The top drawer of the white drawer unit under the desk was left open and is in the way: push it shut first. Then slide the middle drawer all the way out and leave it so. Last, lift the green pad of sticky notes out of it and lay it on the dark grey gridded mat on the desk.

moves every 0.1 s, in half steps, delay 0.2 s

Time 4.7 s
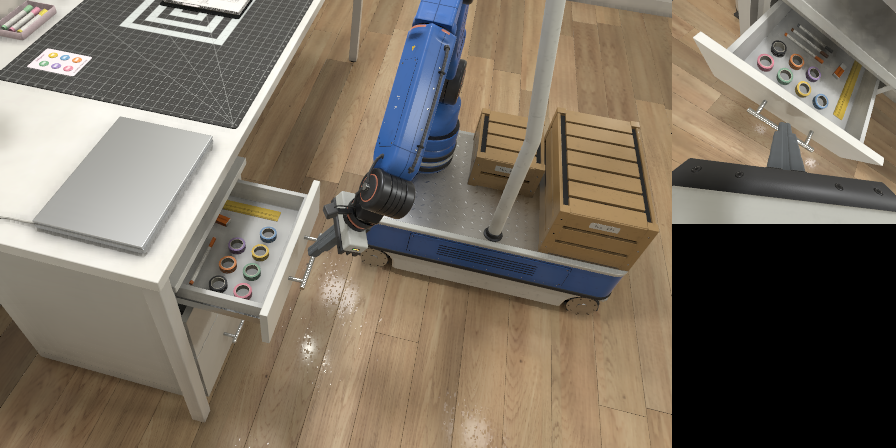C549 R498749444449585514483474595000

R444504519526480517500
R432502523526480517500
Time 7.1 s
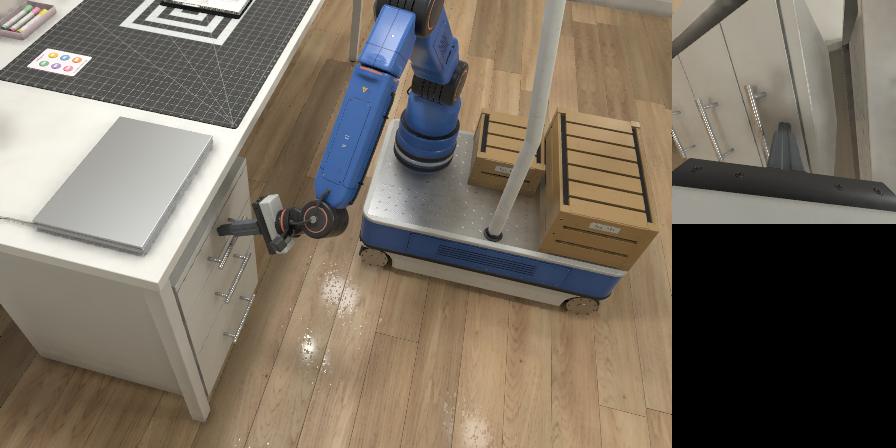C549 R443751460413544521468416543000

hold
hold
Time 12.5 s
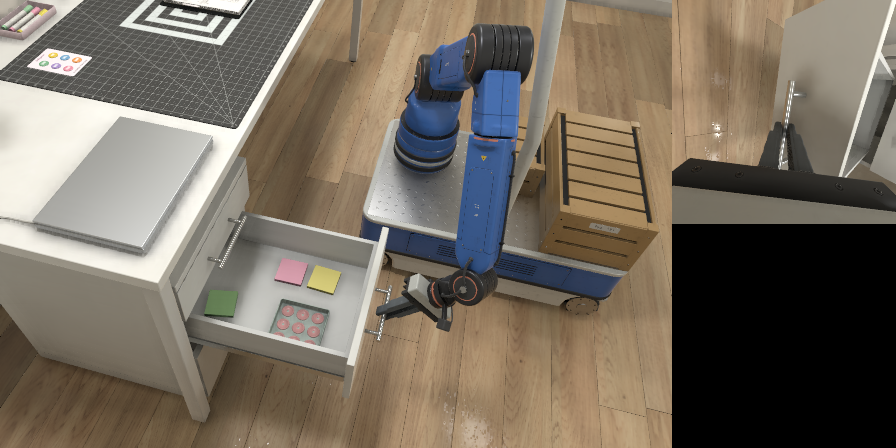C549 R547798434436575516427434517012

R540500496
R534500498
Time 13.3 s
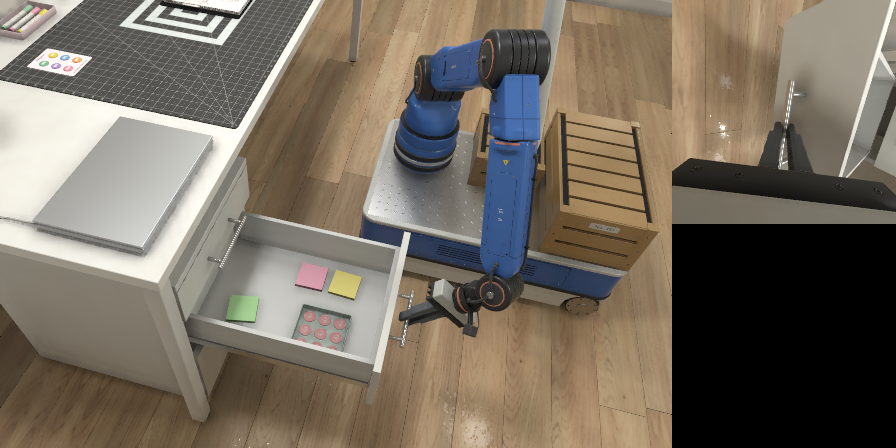C549 R559798431436576515426435517012

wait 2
R514500502
hold
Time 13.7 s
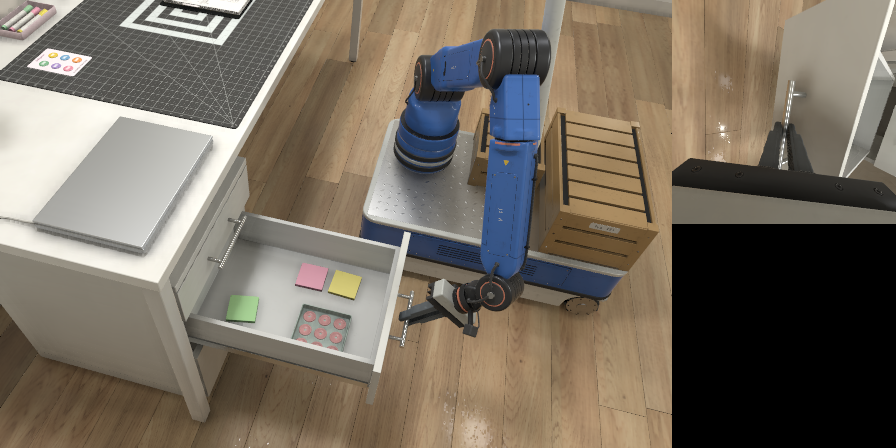C549 R559798431436576515426435517012

hold
R501492502499500496500
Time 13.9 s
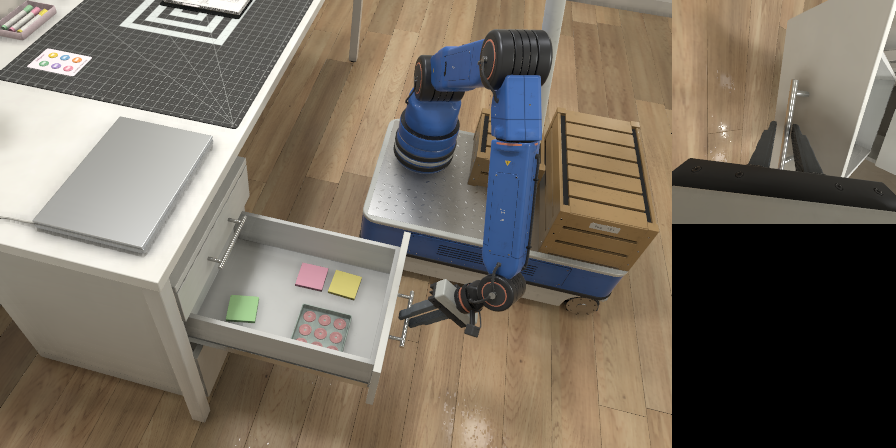C549 R561798431437576515426435517028

R507482499497500492500
R513462497496500488500
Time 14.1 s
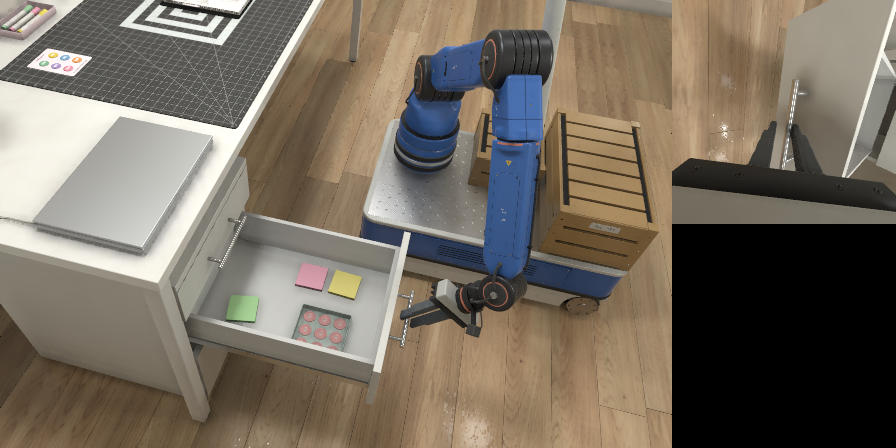C549 R561798431437576515426435518028

R519440495495500481500
R516416498494500477500
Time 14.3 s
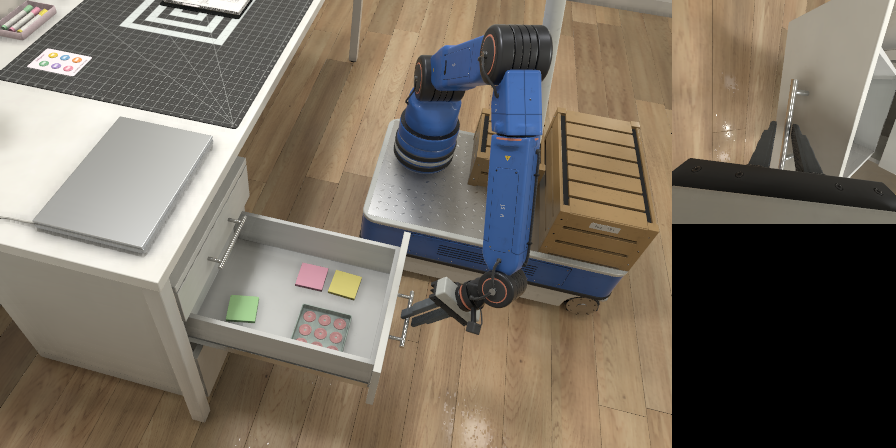C549 R562795431441579514423439519028

R507396499494500477500
R494388502496500475500
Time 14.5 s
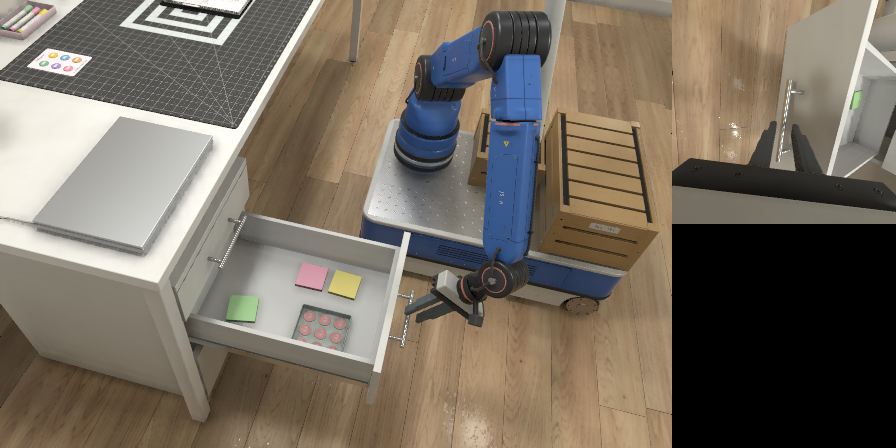C549 R564789430446583512419444520028

R487390503496500475500
R472404504494506479500
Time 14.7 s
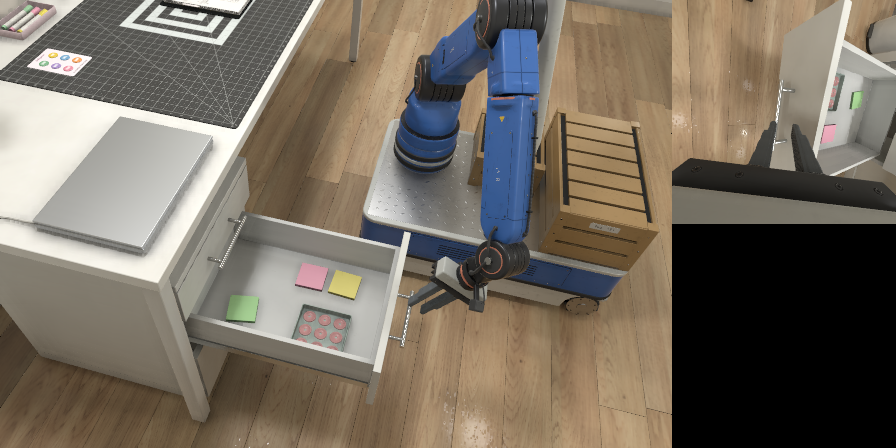C549 R564778430453588511415452520028

R458426505490514485500
R441452506488522491500
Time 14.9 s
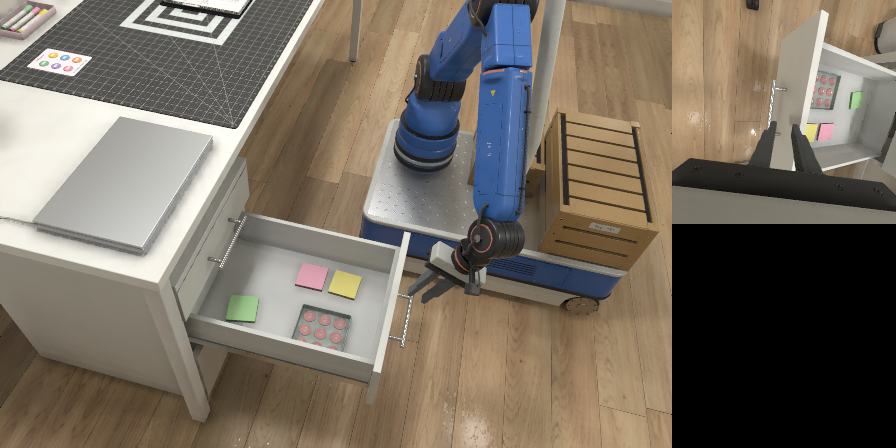C549 R562767430461592509411460521028

R429472507487530500500
R419488507487534503500
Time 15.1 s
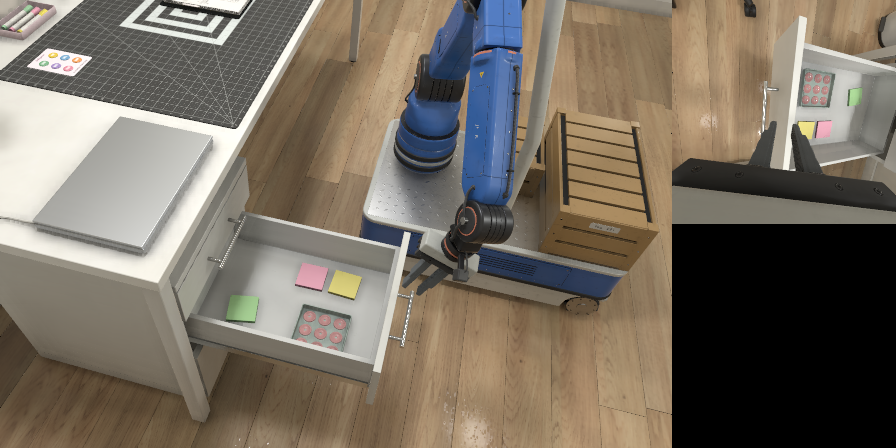C549 R555760431467594507411466531028

R415500508485536504500
R412506508485538504540
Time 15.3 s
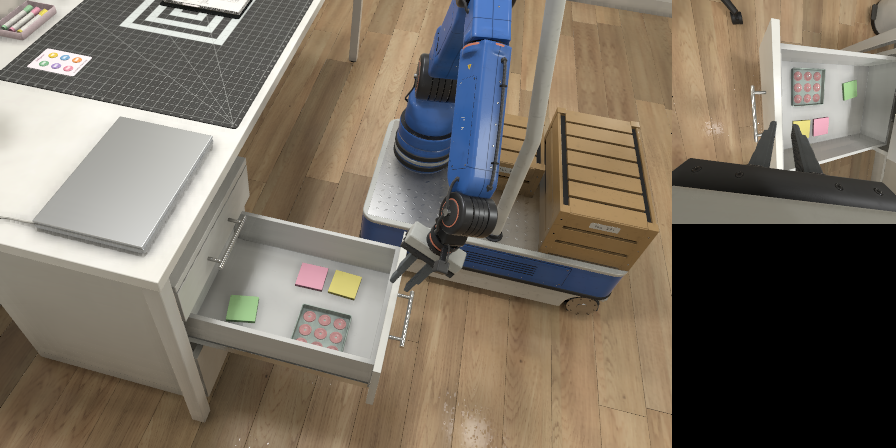C549 R549759431467594507415467540028

R409512508485538504540
R402516508485536504540
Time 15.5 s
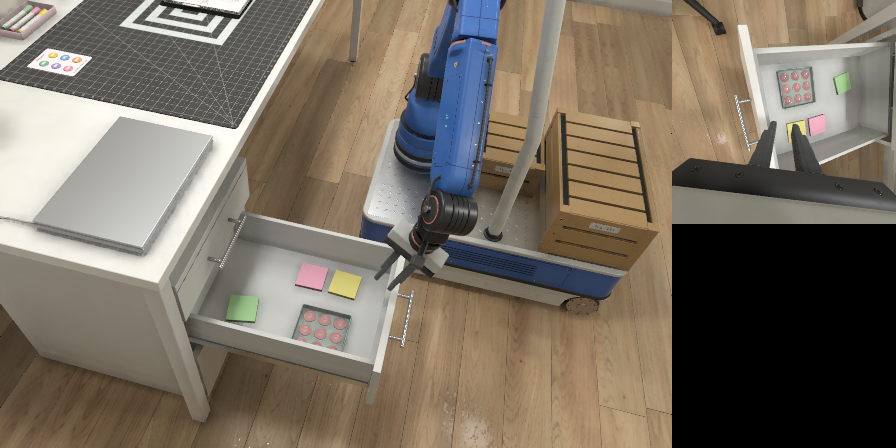C549 R540759432467594506421469553028

R398520509484536505540
R395522509484536505540
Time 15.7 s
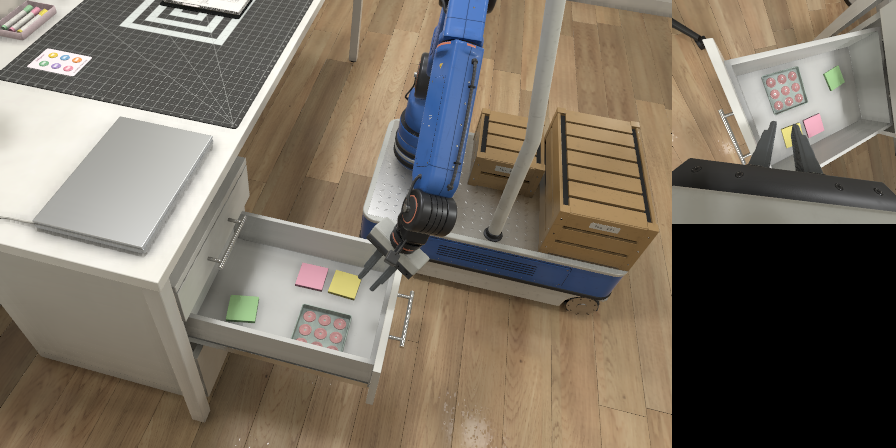C549 R530761433467594506430471565031

R395526509485536504532
R395528509485536504500
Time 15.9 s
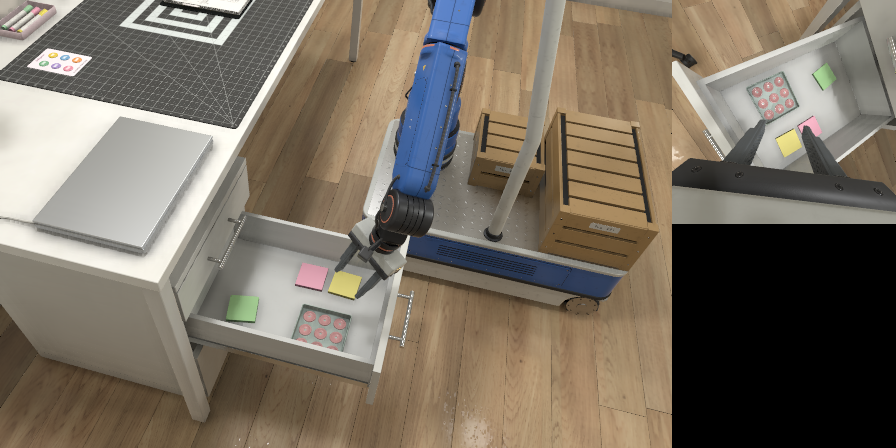C549 R519764434466594505440474576068

R397528508484536505500
R399530511484536505500
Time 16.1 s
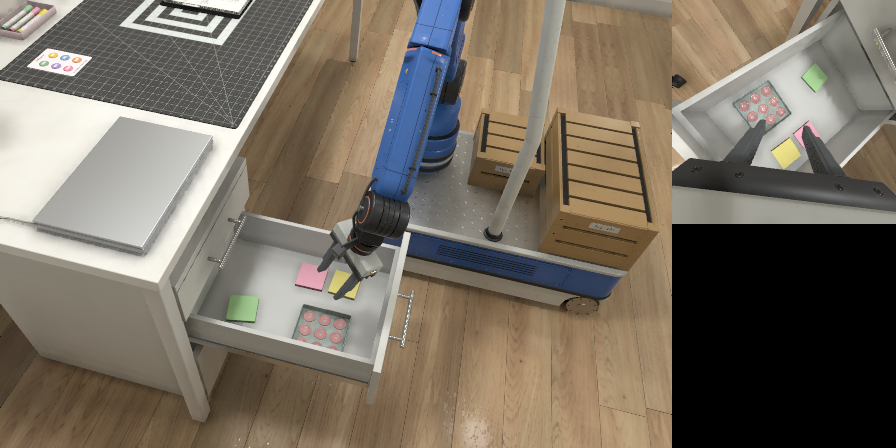C549 R505768435466594505454479586068

R402532511484536505500
R405534511485536504500
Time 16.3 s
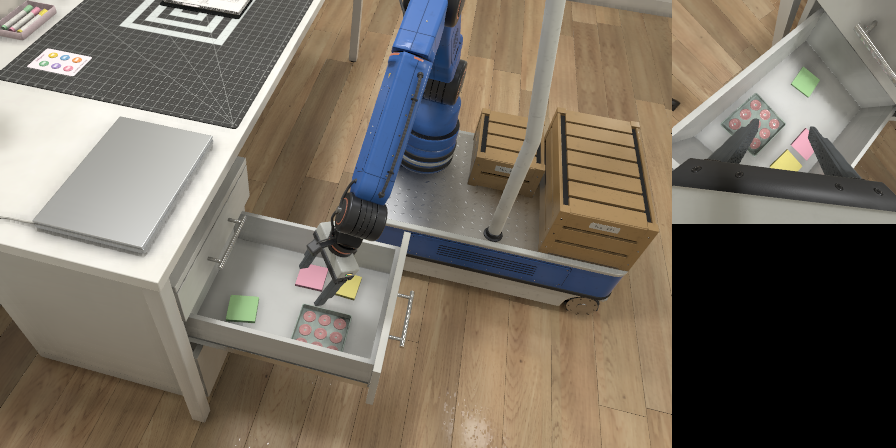C549 R496771435466594504463482591100

R409538511485536504500
R416540513485536504500
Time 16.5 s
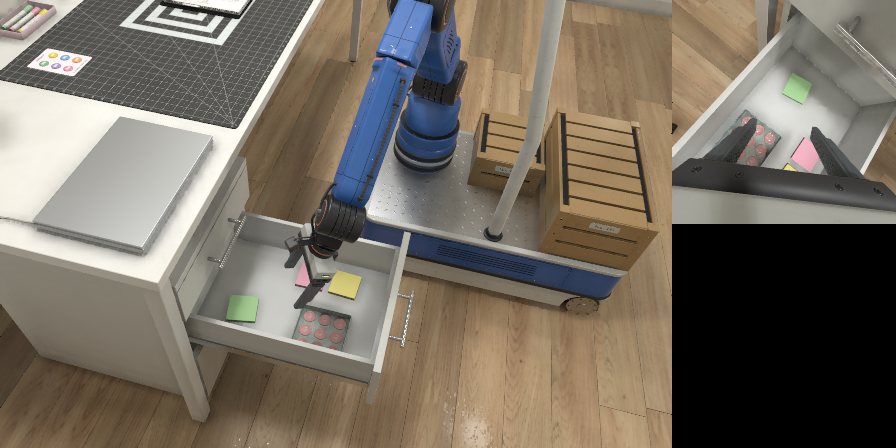C549 R486775437465594504476487596100

R424538514485534504500
R441532513488528504500
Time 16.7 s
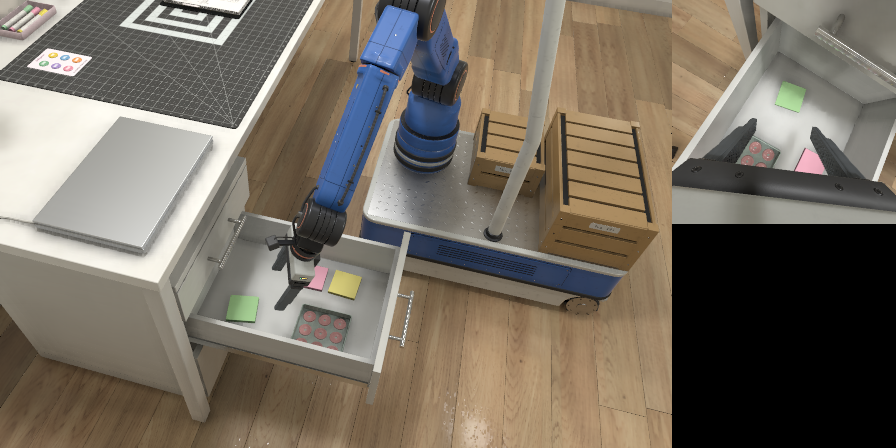C549 R476779438465594504489492599100

R461520508491518505500
R478510505495510504500
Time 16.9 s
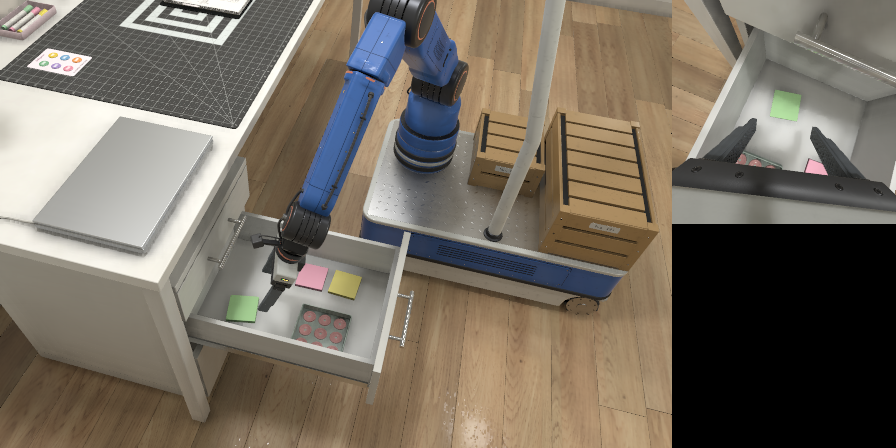C549 R469784439465594504501497600100

hold
hold
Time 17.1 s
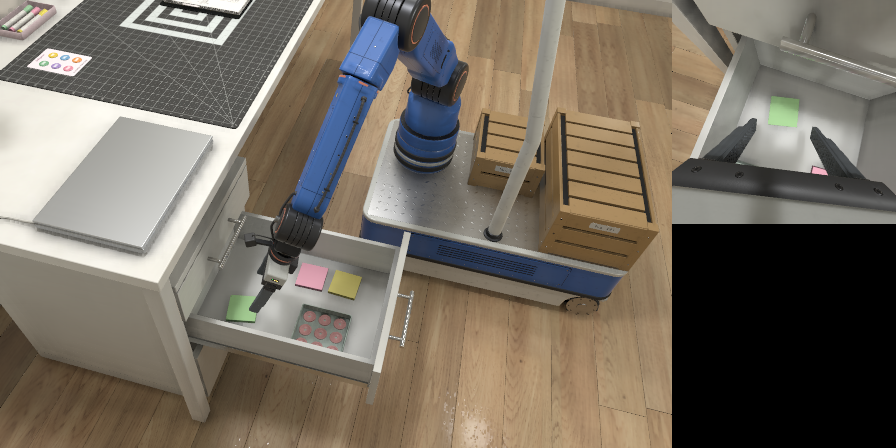C549 R465786440464593503507500600100

hold
hold
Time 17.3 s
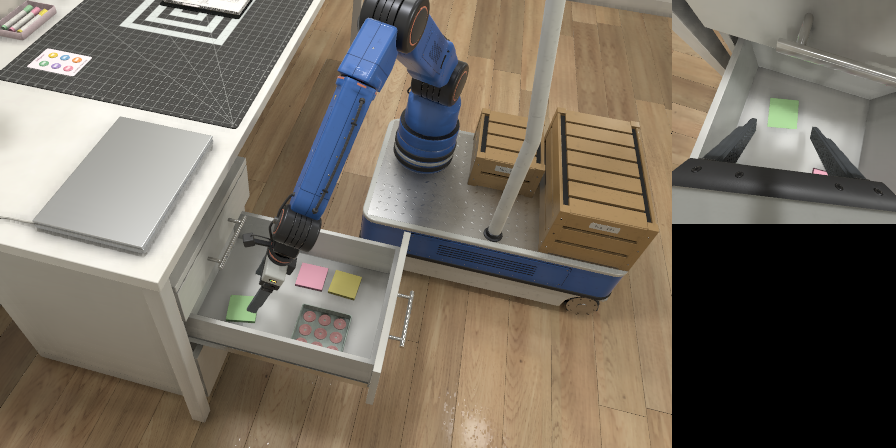C549 R464787440463593503508500600100

hold
R502494499
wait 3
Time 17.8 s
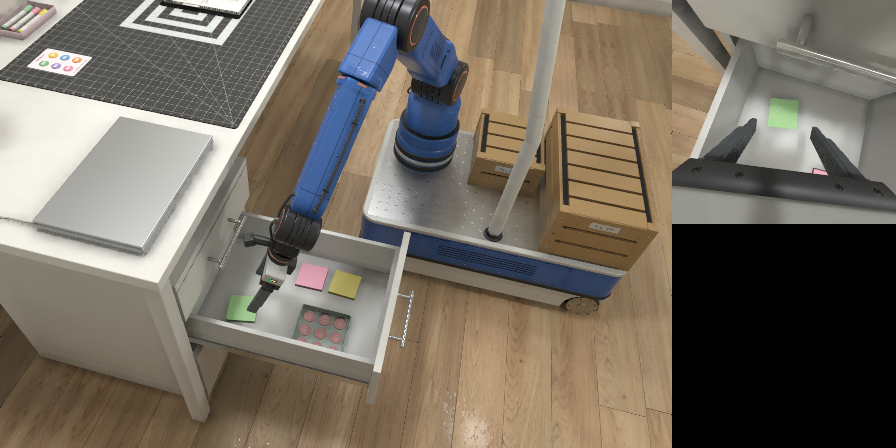C549 R465787440463593503508500600100

R496504501500498500500
R491516502500496500500
R481538502500494500500
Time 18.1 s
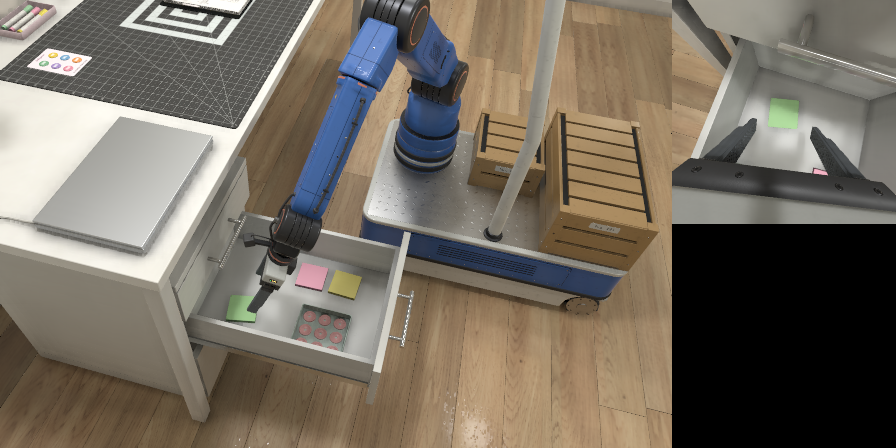C549 R465786440463593503508500600100

R476552501500494500500
R474560503500494500500
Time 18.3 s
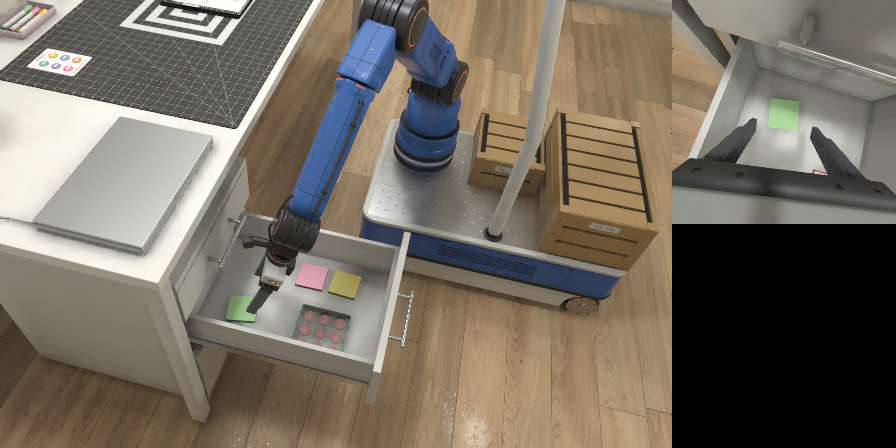C549 R464788440463593503507500600100

R476554501
R481544502
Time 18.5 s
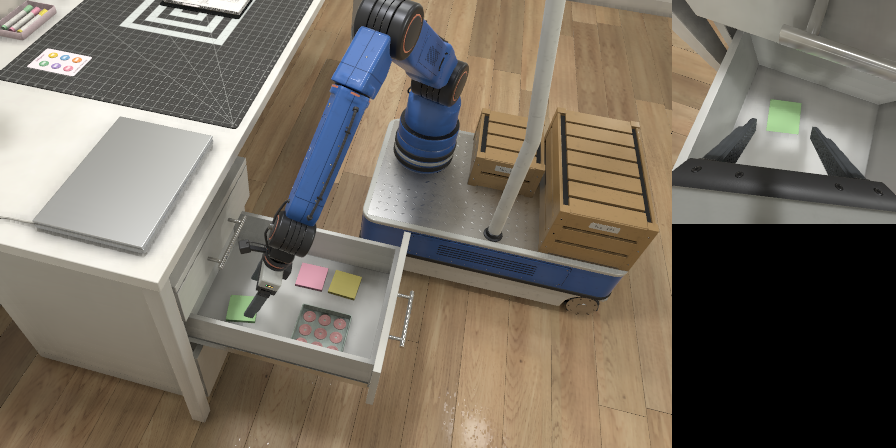C549 R461794440464593502504499600100

R487530500
R490520500
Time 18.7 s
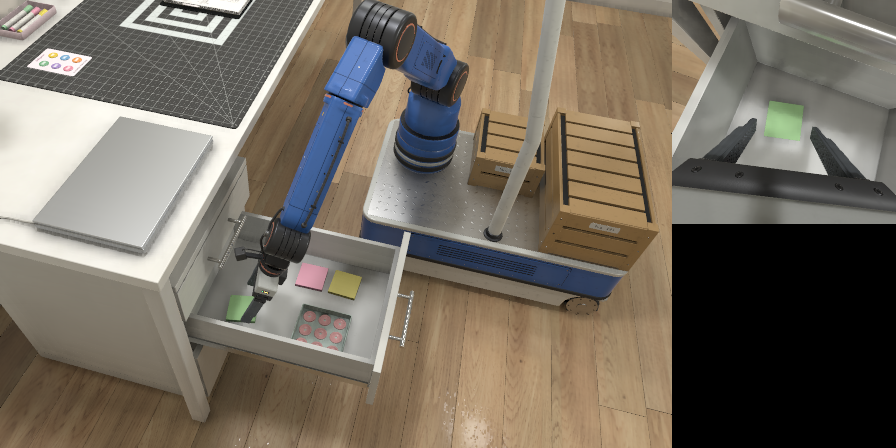C549 R458801440464593502503499600100

R492514499
R496508501
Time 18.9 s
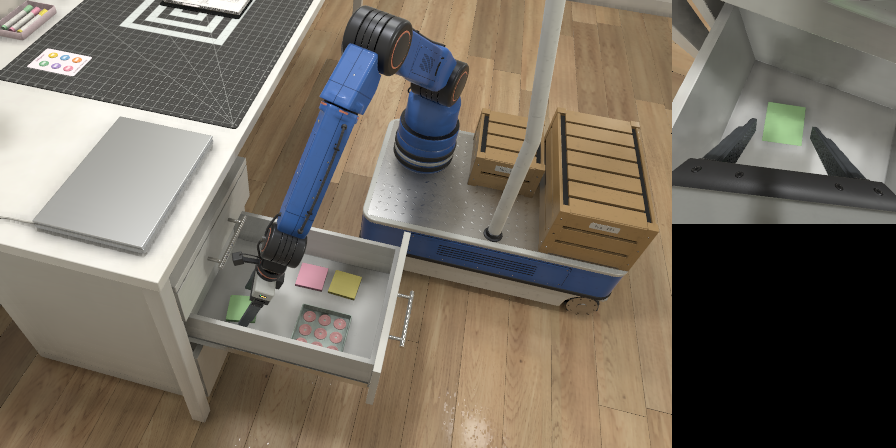C549 R457805440464593501503500600100

hold
hold
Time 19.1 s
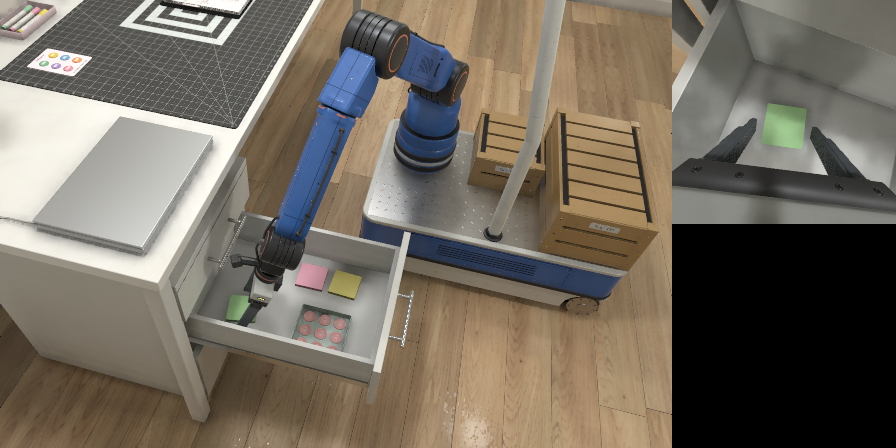C549 R456807440463593501503500600100

R500494500498500501460
R500494500498500501460
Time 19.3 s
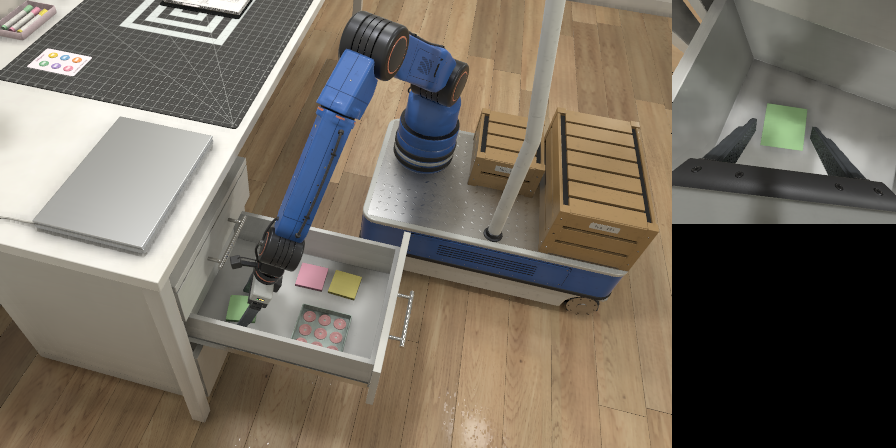C549 R456808440463593501503500600100

R501494502500500500460
R501496502500500500460
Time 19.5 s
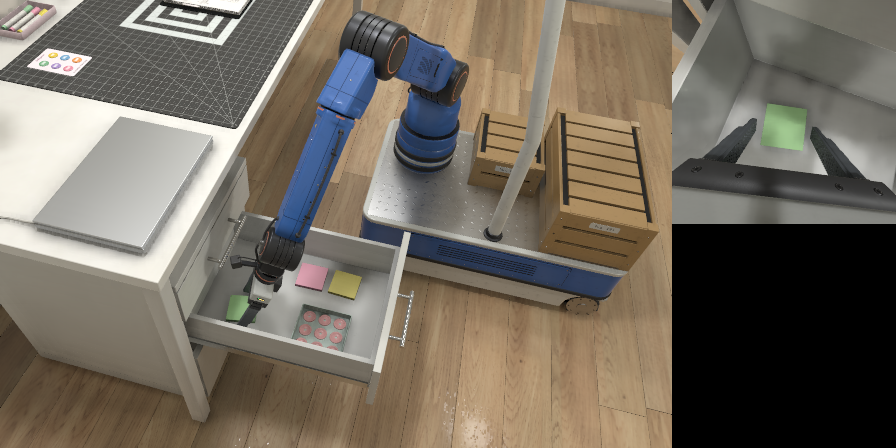C549 R456808440463593501503500600100

R500496500500500500490
R500496500500500500490
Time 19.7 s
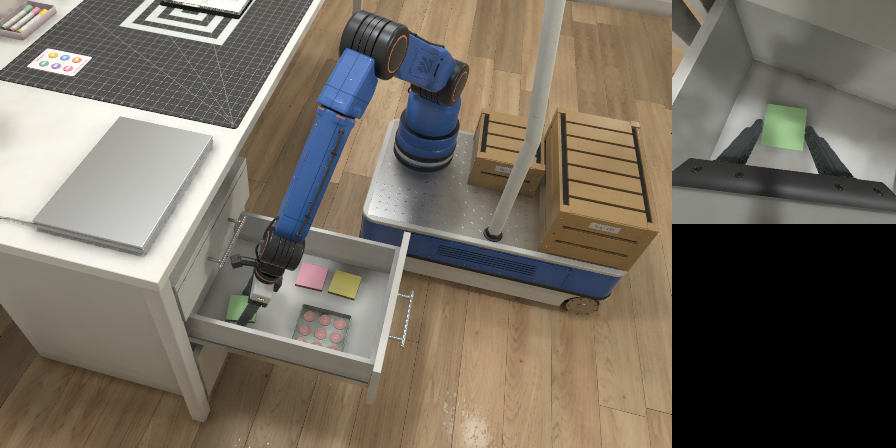C549 R456807440463593501503500600075

R500496500500500500490
hold
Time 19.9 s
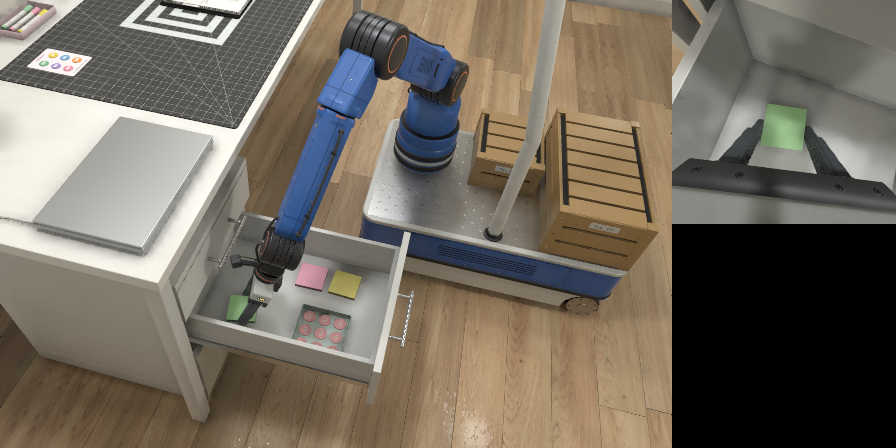C549 R456807440463593501503500600075

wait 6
R501496502
hold
hold
hold
R503488500
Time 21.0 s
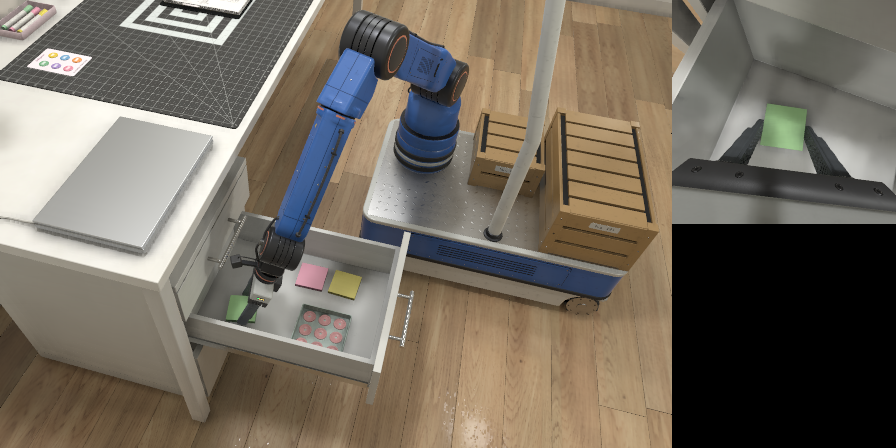C549 R455807440463593501503500600075

R508476501
R513458500
R520444500
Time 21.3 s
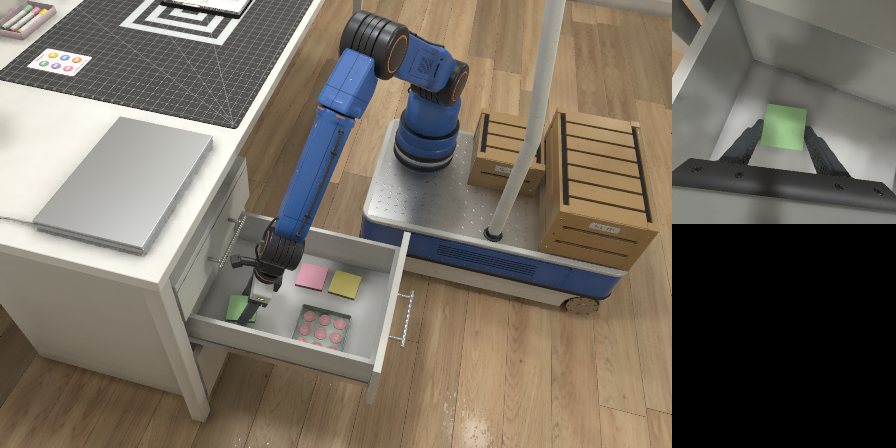C549 R456807440463593501503500600075

R526426500
R531416501
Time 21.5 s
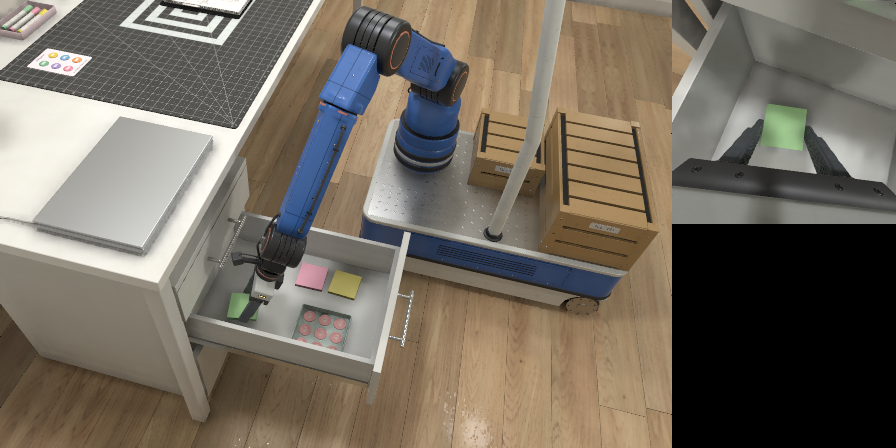C549 R457804440463593501503500600075

R530418499
R526430500
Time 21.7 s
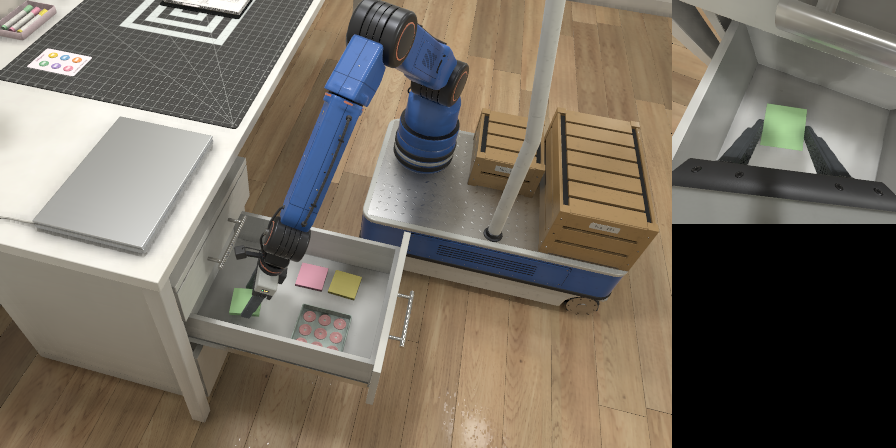C549 R459797440463593501503500600075

R518450501
R513466500
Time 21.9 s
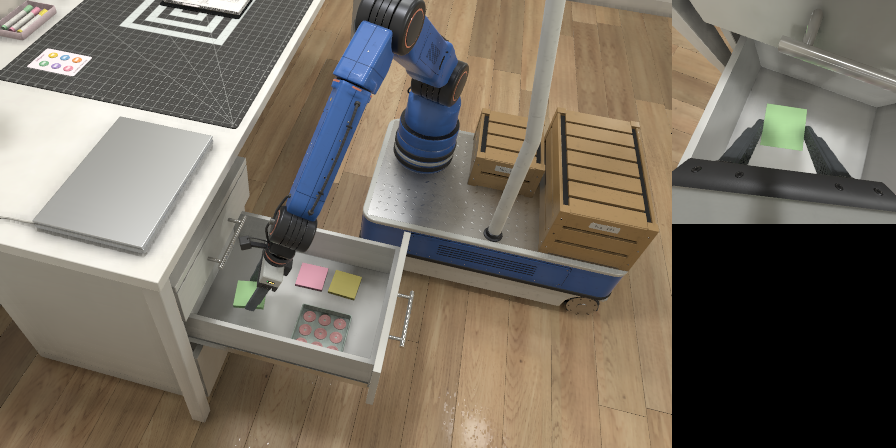C549 R463788440463593501503500600075

R506482501
hold
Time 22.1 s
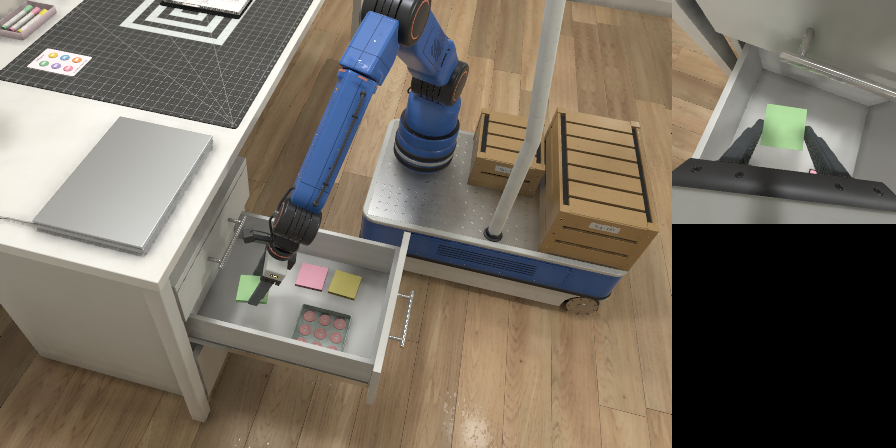C549 R465782440463593501503500600075

hold
hold
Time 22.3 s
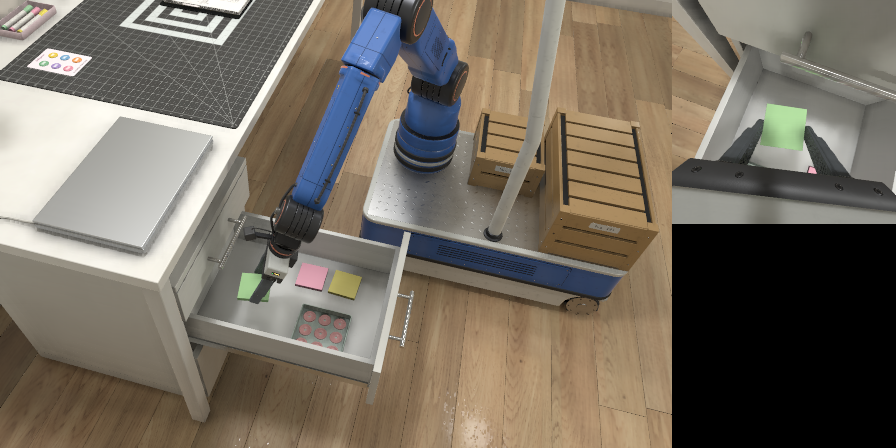C549 R465781440463593501503500600075

R504486505
R506472511
R509446518
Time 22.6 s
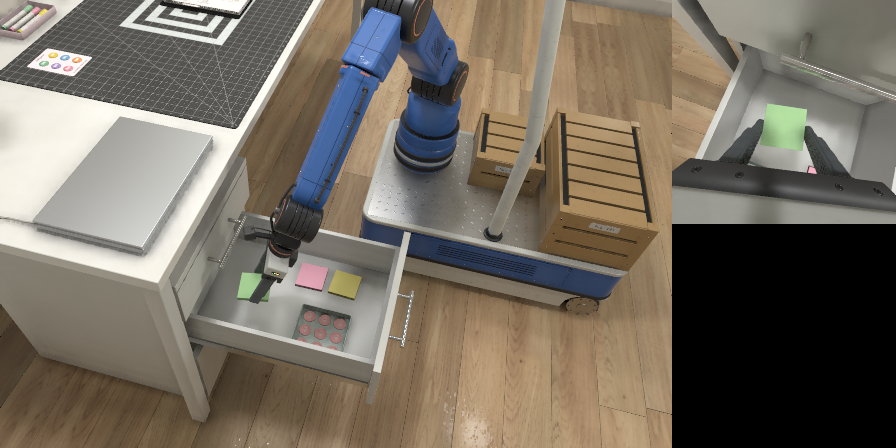C549 R465781440463593501503500600075

R512426529
R516404536
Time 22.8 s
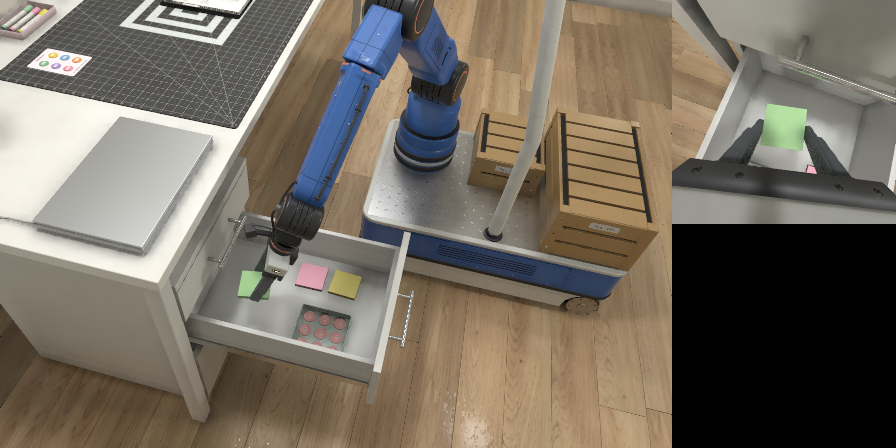C549 R466779441463593501503500600075

R518394542
R519388544
